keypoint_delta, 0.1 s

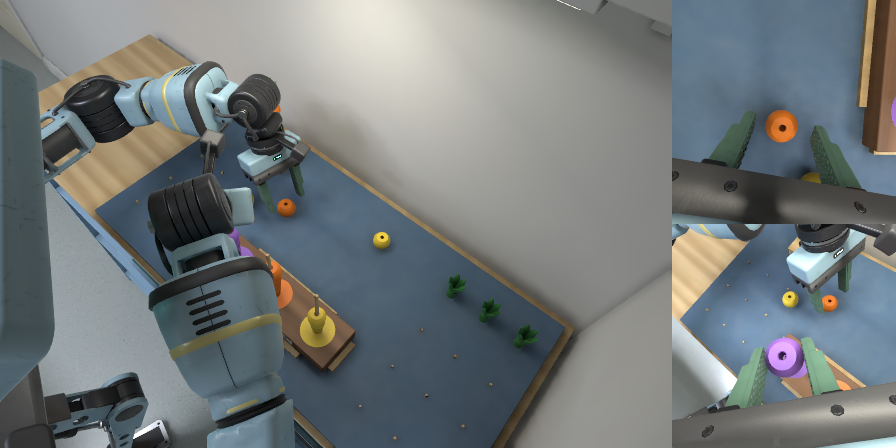R -163 562 392, -10 80 59, 99 1 15, 37. L -83 713 524, 19 95 -26, -78 -1 -62, 58. Base. Camera 774, 2 84 55, 100 -3 0

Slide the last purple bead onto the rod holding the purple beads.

R499504502504500501495500500 L500518499500500501500500501 B500500500
